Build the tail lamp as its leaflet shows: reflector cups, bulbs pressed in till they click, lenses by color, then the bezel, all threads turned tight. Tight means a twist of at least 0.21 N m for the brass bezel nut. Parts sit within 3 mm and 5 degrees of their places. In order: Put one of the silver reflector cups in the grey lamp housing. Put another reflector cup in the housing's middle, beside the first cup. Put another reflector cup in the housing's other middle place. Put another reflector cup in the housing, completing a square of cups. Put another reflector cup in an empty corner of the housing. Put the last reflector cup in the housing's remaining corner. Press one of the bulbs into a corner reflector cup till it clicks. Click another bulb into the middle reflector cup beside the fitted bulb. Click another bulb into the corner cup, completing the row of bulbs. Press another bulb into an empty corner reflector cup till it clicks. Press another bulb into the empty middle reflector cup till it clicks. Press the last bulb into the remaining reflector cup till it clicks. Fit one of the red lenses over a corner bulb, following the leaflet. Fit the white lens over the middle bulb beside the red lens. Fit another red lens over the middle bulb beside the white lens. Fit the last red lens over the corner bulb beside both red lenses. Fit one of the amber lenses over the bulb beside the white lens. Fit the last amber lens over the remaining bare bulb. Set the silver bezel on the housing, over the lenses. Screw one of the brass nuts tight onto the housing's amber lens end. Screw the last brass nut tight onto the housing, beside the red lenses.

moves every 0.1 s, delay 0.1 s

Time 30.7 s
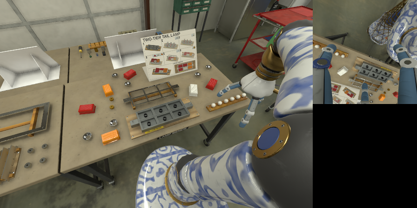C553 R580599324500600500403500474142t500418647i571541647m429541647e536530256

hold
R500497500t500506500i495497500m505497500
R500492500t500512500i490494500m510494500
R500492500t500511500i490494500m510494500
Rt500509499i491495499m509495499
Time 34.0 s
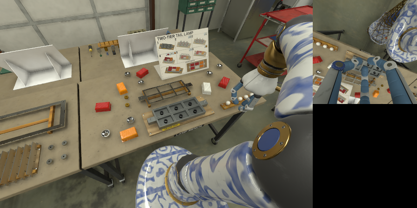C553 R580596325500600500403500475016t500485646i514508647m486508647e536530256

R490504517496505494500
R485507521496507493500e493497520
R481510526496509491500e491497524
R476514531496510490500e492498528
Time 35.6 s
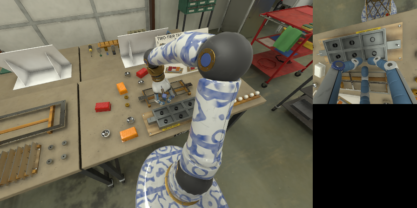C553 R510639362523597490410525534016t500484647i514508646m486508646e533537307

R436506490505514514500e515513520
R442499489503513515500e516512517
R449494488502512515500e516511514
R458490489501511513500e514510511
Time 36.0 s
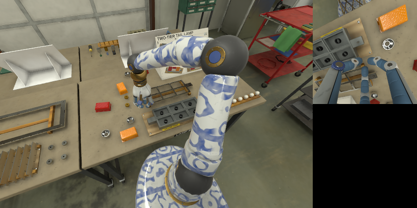C553 R483641358504600494415506552016t500484647i514508646m486508646e539543316

R467489490500510511500e512509509
R476491493500507509500e510507507
R485493495500505506500e508505505
R492496498499502504500e504503503
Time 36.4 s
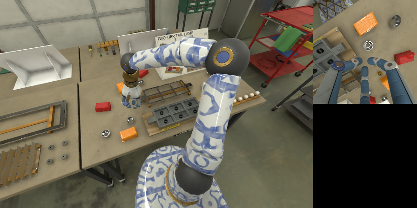C553 R470637354489599496422494563016t500484647i514508646m486508646e543547320

Re502501501
R500500500
hold
hold
R500514500
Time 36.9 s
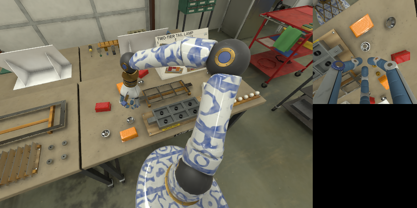C553 R468636354487599495423493564016t500484647i514508646m486508646e544547321

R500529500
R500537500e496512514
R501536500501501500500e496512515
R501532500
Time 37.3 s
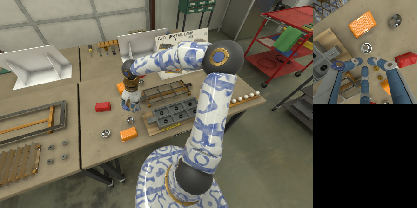C553 R468646354487599494423493563016t500484647i514508646m486508646e543550324

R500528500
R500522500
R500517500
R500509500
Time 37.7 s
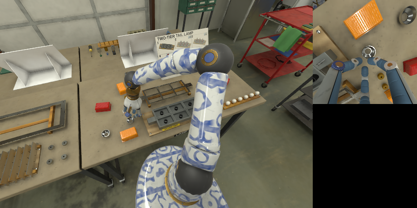C553 R468659354487599495424493564016t500484647i514508646m486508646e540555330

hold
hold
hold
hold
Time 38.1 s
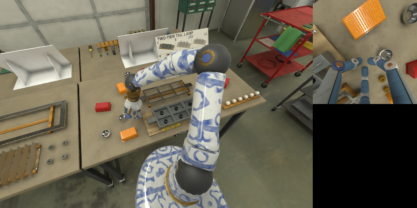C553 R468661354487599496424493564016t500484647i514508646m486508646e540555330

R487500505
R475500510
R472501510
R479500508
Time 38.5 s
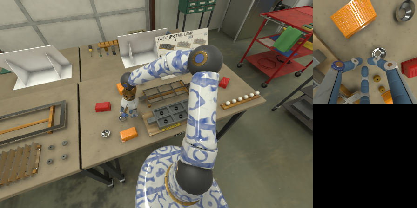C553 R462661357487599495424493564016t500484647i514508646m486508646e536557333

R489499504
hold
R500500500500500500500
hold
hold
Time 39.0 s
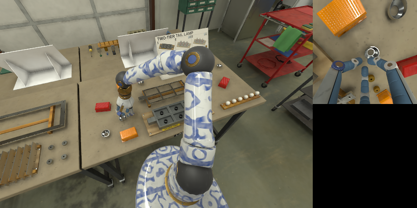C553 R457661358487599495424493564016t500484647i514508646m486508646e531560335

R499509500
R498517499500499500500e497510508
R497518499
R498514499
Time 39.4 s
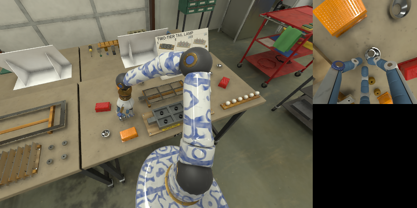C553 R457665358487599495423493564016t500484647i514508646m486508646e531562337

hold
R500502500
R500500500
Rt500503500i499499500m501499500
Rt500505500i497498500m503498500
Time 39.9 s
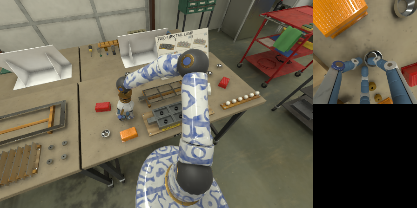C553 R457669358487599495423493563016t500484647i514508646m486508646e529563338

Rt500505500
Rt500505500i496498500m504498500
Rt500505500i496498500m504498500
Rt500505500
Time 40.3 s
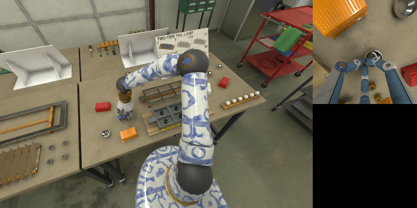C553 R457669358487599495423493563008t500490647i511506646m489506646e529563338

Rt500505500i496498500m504498500
Rt500500499i501500500m504498500
Rt500499499i501500500m504497500
Rt500504498i496497498m503498498
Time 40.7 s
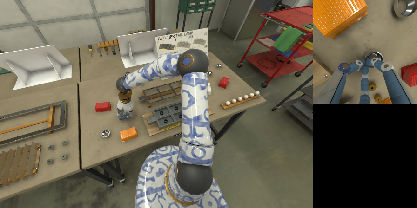C553 R457669358487599495423493563002t500493647i509506647m492505647e529563338

Rt500509497i490494495m507496495
Rt500513494i486492492m512493491
Rt500513493i486491491m513492491
hold
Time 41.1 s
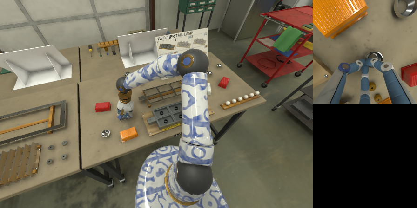C553 R457669358487599495423493563000t500494647i508505647m493504646e529563338

hold
R500488500
R501475500
R506461500
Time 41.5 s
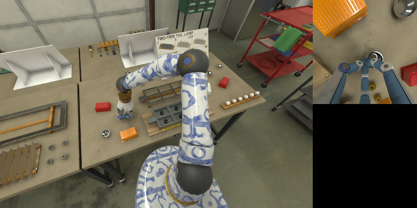C553 R457667358487599495423493563000t500495647i508505646m494504646e530563337

R515455502e521480481
R535462505e534482479
R554475507e543485477
R565488508e546489476
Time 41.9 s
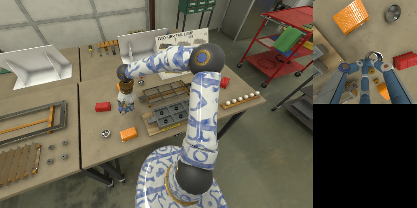C553 R464651359487599496423493563000t500495647i508505646m494504646e539554330

R567496508e545493476
R565500508e541497478
R563502507e537499479
R556504506e532502482
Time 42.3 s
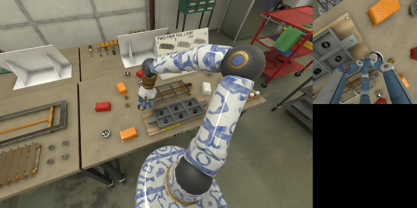C553 R490647362486599496423492563000t500495647i508505646m494504646e557551320

R548507506e526504486
R537512505e519506492
R528516504e513507498
R517516502e508506501
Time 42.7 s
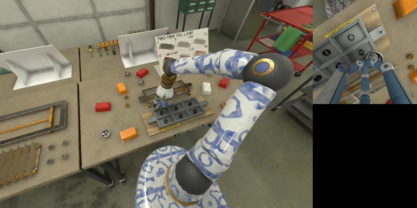C553 R510650364486599495423493563000t500495647i508505646m494504646e568553314

R510515501e505505503
R504508501
R501503500i488490492
hold
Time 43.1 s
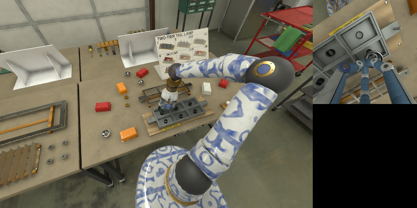C553 R516656365487599495423493563000t500495647i508505646m494504646e571555315

hold
R500504499
R500508497
R500510497
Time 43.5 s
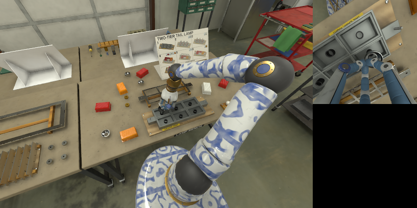C553 R516657365487599495423493563000t500495647i508505646m494504646e571555315

R500510498
R500509499
R500508500t500509495i491492494m509494494
Rt500503498i497497498m503498498
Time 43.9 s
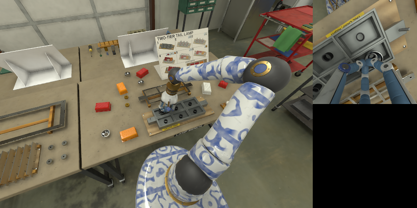C553 R516661364487599495423493563000t500495647i508505646m494504646e571556316

Rt500499500i501500500m499500500
Rt500499500i501501500m499501500
Rt500498500i501501500m499501500
Rt500498500i501501500m498501500
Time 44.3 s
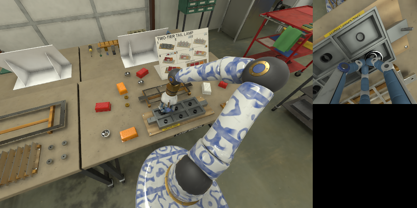C553 R516662364487599495423493563002t500493647i510506647m492505647e571557317

Rt500493500i505502500m496502500
hold
Ri502501500
hold
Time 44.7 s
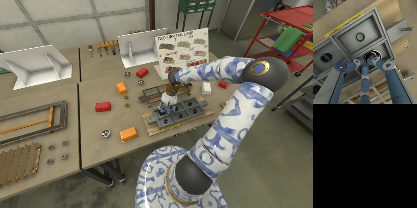C553 R516662364487599495423493563011t500487647i513508647m489507646e571557317

Ri499499500m499500500
R500499500
R500498500
R500497500
R500496500
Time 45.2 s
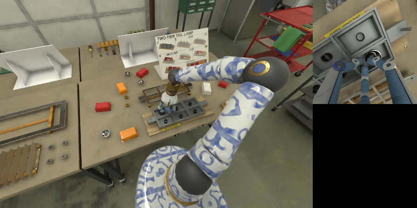C553 R516662364487599495423493563013t500486647i513507647m488507646e571556317

R500497500
hold
hold
R499482501501501500500t500498500i502501500m498501500
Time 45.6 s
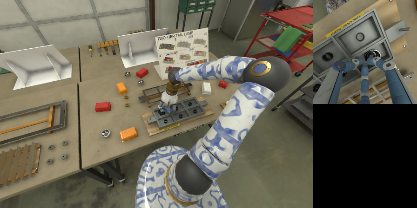C553 R516661364487599495423493563013t500486647i513507647m488507646e571556316

R495466506501503500500t500496500i503502500m496502500e498489487
R482466522502509501500
R467477540504516503500
R458488551506522504500
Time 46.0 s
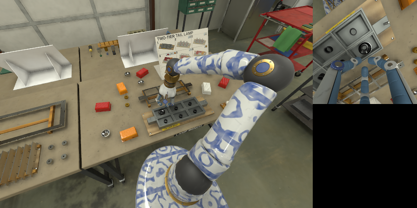C553 R511649371486599499429491570020t500482647i515509647m485509646e568553314

R456495553507525505500e468507529
R456499554507527507500e468510529
R455500556507529509500e466511527
R456500554508530510500e465511523
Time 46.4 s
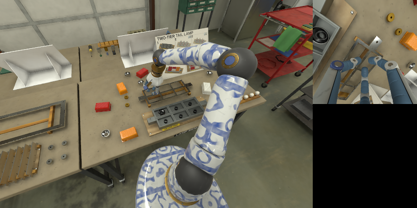C553 R493648393481597513460480589021t500482647i516509647m484509647e555556326

R456500554508531511500e463512522
R455500555507531513500e461515521
R456500555507529514500e460518520
R457502554507527514500e460523519
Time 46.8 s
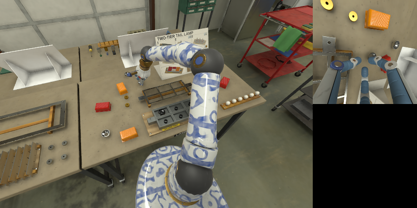C553 R474648417475592531505470595021t500482647i516509647m484509647e540562336

R458504552506524514500
R462511547505521513500
R468518539504517512500
R477526529504513510500
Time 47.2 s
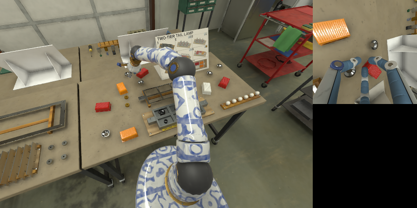C553 R458651437472585545541469586021t500482647i516509647m484509647e523574345

R485529520504510507500
R491526512503506504500
R494521508502503502500
R497512505
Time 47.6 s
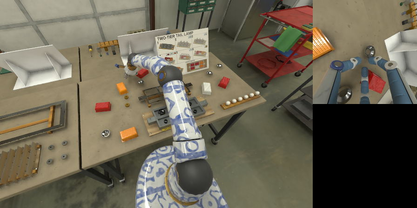C553 R452661445470581551553470579021t500482647i516509647m484509647e514586348

R499505501
hold
R501500500500500501500
hold
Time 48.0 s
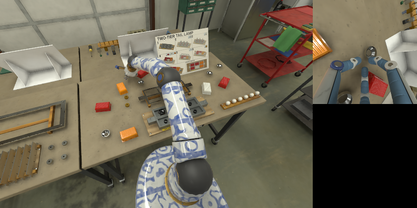C553 R451663446470580552554470579021t500482647i516509647m484509647e513588349

hold
R498507506
R496515513501500500500
R495517513
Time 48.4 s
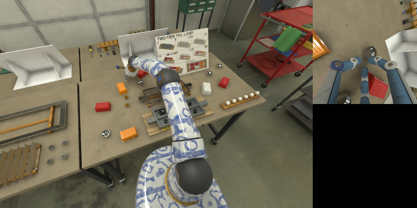C553 R450665448469580551554470579021t500482647i516509647m484509647e513590350

R496513509
R498506504
hold
hold
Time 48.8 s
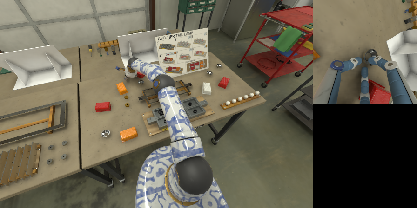C553 R449669451469580552554470579020t500483646i516509647m484509647e509599351

Rt500502500i497498499m502499500
Rt500505500i495497499m504498500
Ri495497500m504498500
Rt500504500i496498500m504498500
Rt500504500i496498500m504497500
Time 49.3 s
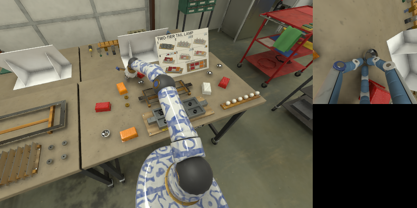C553 R449670451469580552554470579011t500487646i512507647m487507647e509599351

Rt500504500i495497500m504497500
Rt500504500m504497500
Rt500499500i500500499m503499500
Rt500503498i494496496m505498497
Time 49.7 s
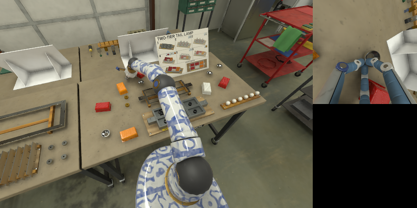C553 R449670451469580552554469579004t500491647i509505648m491505647e509599351

Rt500508496i489493493m510495494
Rt500511494i485491491m512493492
Rm511495493
Rm510496494
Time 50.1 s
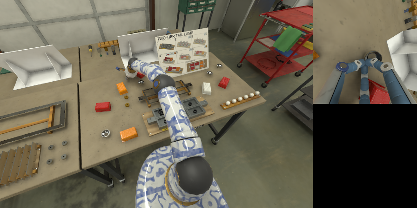C553 R449670451469580552554469579000t500492646i507505646m493503645e509599351

hold
Ri487491491
R500498500
R501489498
R503476494i487490491
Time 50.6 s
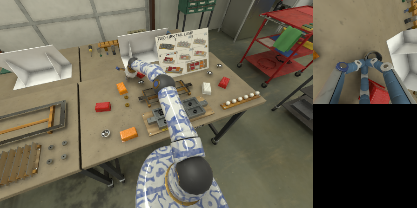C553 R449669451469580552554469579000t500492645i507505646m494503645e509599351

R507462488500499499500m510497494
R512454482499496497500e521459492
R525459473498491493500
R539470464497486490500
